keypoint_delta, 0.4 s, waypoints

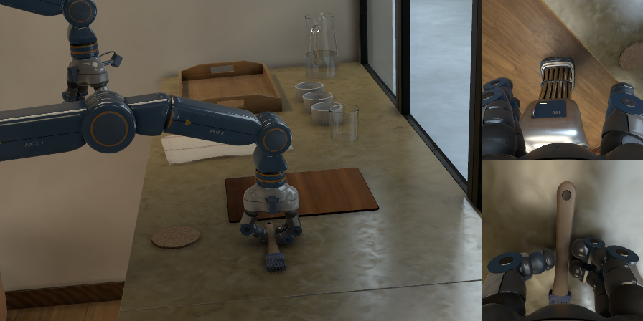R 10 705 1462, -5 100 4, 100 5 4, 15, tips 0 -19 105, 15 19 108, -15 19 107. L -361 480 1690, 0 100 0, 74 0 -67, 115, tips 0 72 116, 15 -71 117, -15 -71 117. Camera 718, -3 35 94, 100 7 0

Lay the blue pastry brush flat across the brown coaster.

R499497500505499501496499501t500501503i500498502m500498502 L500500500
